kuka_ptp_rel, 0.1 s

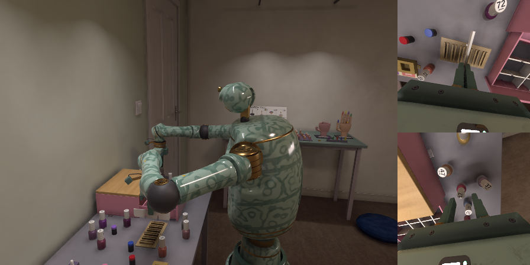R joints 85 42 -71 87 118 -119 -97, 568 -258 110, 1 0 -100, 0 -100 0, 38. L joints 92 50 -85 118 119 -111 -75, 448 207 107, 0 0 -100, 1 -100 0, 3. Torso joints 251. Base. Camera 97 1113 661, 17 -96 -23, -98 -18 1

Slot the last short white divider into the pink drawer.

R: PTP_REL {A1 -0.01, A2 -0.03, A3 0.01, A4 -0.07, A5 -0.01, A6 0.00, A7 -0.04}
L: PTP_REL {A1 2.43, A2 -3.37, A3 -0.39, A4 -1.17, A5 2.50, A6 -0.88, A7 2.77}
L: GRIP(0.0)
